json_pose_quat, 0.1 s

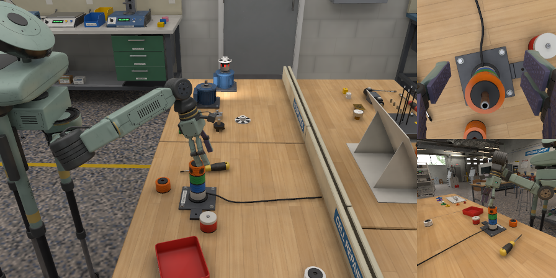R 748 -87 196, 34 -7 -94, -20 -98 0, 80. Base. Camera 838 -1132 848, -7 87 -49, 100 7 -2
{"arm": {"position": [0.748, -0.087, 0.196], "rotation": [0.019, 0.980, -0.096, 0.176], "gripper": 0.080}, "base": [0.000, 0.000, 0.000]}

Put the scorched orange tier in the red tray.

{"arm": {"position": [0.716, -0.079, 0.175], "rotation": [0.013, 0.981, -0.084, 0.175]}}
